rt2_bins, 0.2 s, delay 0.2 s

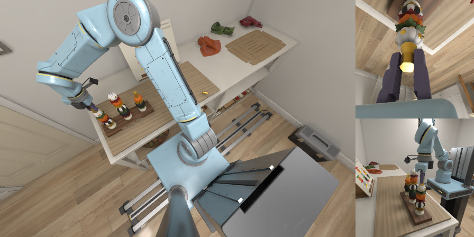R 463 292 230, 0 0 -100, -62 -78 0, 17. Camera -8 147 701, 37 -27 -89, -58 -81 0

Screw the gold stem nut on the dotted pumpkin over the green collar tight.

0 127 131 128 128 128 45 222
